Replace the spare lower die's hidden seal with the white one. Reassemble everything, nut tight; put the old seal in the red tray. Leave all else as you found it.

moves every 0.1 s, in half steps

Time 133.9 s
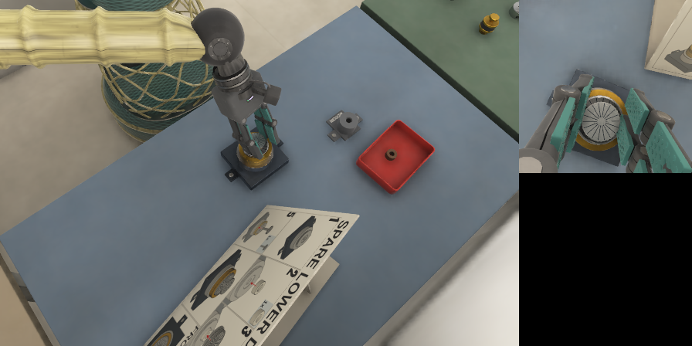C568 R505664339533589469431500428036e366600347

R500504500500500500520
hold
hold
hold
R502494502
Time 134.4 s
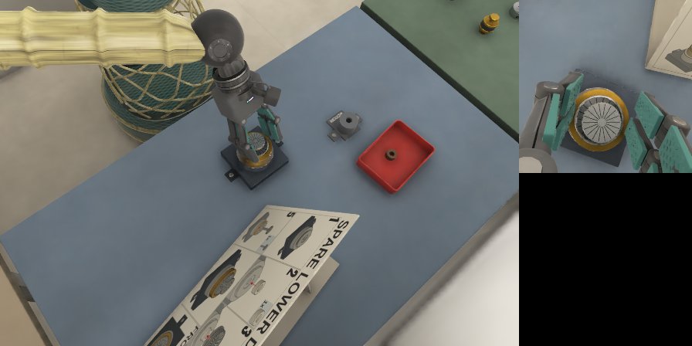C568 R505664339533589469431500428056e366600347

R502478502
R500456502500500500518
R492428508e490476508
R486410514500500500535e484468512
R484410516e484462516
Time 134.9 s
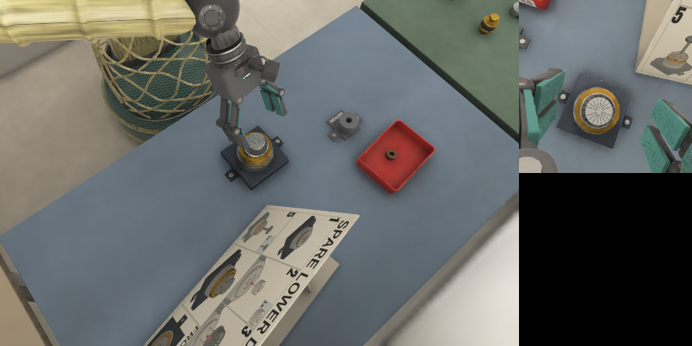C568 R503650341533589469431500428087e364595349

R484418516500500500513e486466516
R488438514e490474512
R492462508e496486506
R498482502
hold
